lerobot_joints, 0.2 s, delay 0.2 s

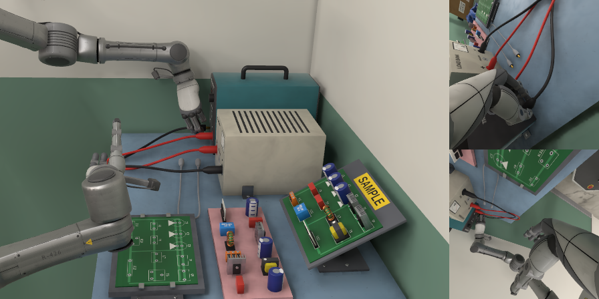R joints 16 13 -14 88 -82 80 -64, 516 19 225, 6 88 47, -26 47 -84, 104, tips 9 -10 133, 25 112 135, 7 113 135, -11 113 131. L joints 43 46 -25 52 73 -70 -106, 735 542 56, 40 34 -85, -1 93 37, 15, tips 16 -33 134, 26 -64 136, 7 -64 135, -11 -46 60. Torso joints 819. Base. Camera 604 -1140 723, 12 91 -40, 99 -11 4
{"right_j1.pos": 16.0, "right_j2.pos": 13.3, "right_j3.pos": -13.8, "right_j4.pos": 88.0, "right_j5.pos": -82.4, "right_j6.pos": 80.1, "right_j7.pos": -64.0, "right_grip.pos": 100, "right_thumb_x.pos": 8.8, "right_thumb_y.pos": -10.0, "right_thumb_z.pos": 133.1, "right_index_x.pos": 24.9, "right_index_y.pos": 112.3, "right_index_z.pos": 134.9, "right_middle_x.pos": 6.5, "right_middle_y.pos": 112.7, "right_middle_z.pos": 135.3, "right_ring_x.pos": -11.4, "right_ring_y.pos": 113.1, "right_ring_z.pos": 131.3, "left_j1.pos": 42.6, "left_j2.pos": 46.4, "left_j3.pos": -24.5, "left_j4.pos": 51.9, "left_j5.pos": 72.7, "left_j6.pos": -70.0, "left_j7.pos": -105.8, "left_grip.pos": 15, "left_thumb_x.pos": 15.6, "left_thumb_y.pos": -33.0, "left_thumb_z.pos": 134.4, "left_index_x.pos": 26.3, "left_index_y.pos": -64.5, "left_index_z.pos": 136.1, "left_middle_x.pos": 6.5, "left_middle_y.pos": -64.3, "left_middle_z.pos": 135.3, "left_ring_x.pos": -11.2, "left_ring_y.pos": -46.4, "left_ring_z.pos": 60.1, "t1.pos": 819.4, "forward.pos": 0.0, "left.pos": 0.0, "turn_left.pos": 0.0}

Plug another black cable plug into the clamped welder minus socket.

{"right_j1.pos": 15.9, "right_j2.pos": 13.4, "right_j3.pos": -13.8, "right_j4.pos": 88.3, "right_j5.pos": -82.5, "right_j6.pos": 80.1, "right_j7.pos": -63.9, "right_grip.pos": 100, "right_thumb_x.pos": 8.8, "right_thumb_y.pos": -9.9, "right_thumb_z.pos": 133.1, "right_index_x.pos": 24.9, "right_index_y.pos": 112.2, "right_index_z.pos": 134.9, "right_middle_x.pos": 6.5, "right_middle_y.pos": 112.7, "right_middle_z.pos": 135.4, "right_ring_x.pos": -11.4, "right_ring_y.pos": 113.0, "right_ring_z.pos": 131.4, "left_j1.pos": 39.9, "left_j2.pos": 47.3, "left_j3.pos": -23.6, "left_j4.pos": 56.9, "left_j5.pos": 71.5, "left_j6.pos": -68.4, "left_j7.pos": -101.9, "left_grip.pos": 0, "left_thumb_x.pos": 16.7, "left_thumb_y.pos": -51.0, "left_thumb_z.pos": 128.4, "left_index_x.pos": 24.2, "left_index_y.pos": -53.5, "left_index_z.pos": 132.1, "left_middle_x.pos": 6.5, "left_middle_y.pos": -56.3, "left_middle_z.pos": 131.3, "left_ring_x.pos": -11.1, "left_ring_y.pos": -46.4, "left_ring_z.pos": 60.0, "t1.pos": 819.4, "forward.pos": 0.0, "left.pos": 0.0, "turn_left.pos": 0.0}
